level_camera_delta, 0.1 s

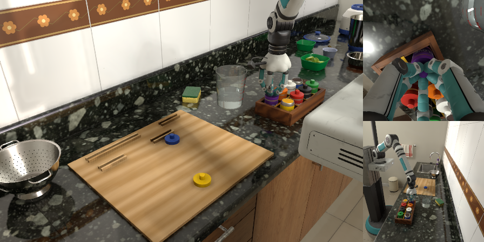R 318 522 1096, 0 100 1, 58 -1 82, 9, tips 0 -12 146, 12 -4 145, 7 10 145, -8 10 145, -12 -4 145. Base. Camera 1463, -2 50 86, 100 3 0

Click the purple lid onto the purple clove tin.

R501506498499500500491t500515491i480507486m488482486r513483487l520507486 B500500500
